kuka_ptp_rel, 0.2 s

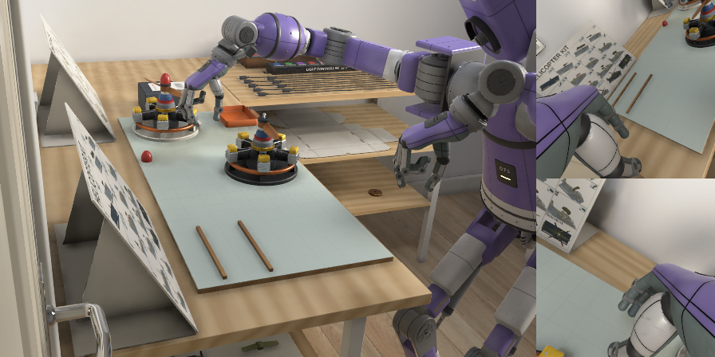R joints 124 91 -79 85 88 -66 13, 493 -551 141, -1 13 -99, 96 -28 -4, 42, tips 15 18 125, 24 75 126, 6 75 125, -10 41 66. L joints 151 51 -95 121 99 -61 23, 462 70 214, 0 0 -100, -65 76 0, 18, tips 15 -25 125, 15 -70 126, 6 -44 74, -10 -40 66. Torso joints 311. Base. Camera 1300 679 675, -58 -70 -43, -79 62 6

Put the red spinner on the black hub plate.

R: PTP_REL {A1 1.00, A2 -4.25, A3 -4.38, A4 -3.54, A5 -9.91, A6 1.47, A7 13.98}
R: GRIP(36.9)
R: SET_thumb({thumb_x 0.0, thumb_y 2.9, thumb_z -0.4})
R: SET_index({index_x -0.5, index_y -1.1, index_z -0.5})
R: SET_middle({middle_x 0.0, middle_y -0.9, middle_z -0.5})
L: PTP_REL {A1 -0.05, A2 -0.03, A3 -0.02, A4 -0.05, A5 -0.02, A6 0.02, A7 -0.03}
L: GRIP(17.2)
